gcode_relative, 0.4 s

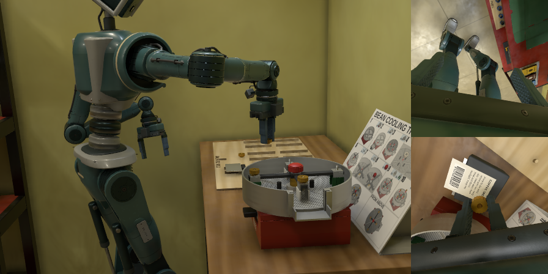R 346 -426 192, 0 0 -100, 97 25 0, 25. L 227 156 37, 0 -24 -97, 44 -87 22, 110. Base. Camera -527 -1516 549, 50 83 -24, 85 -52 -5

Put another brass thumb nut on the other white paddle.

T1 G91 G1 X-30.9 Y-101.5 Z23.4 A0.4 B0.5 C21.5 S14.3
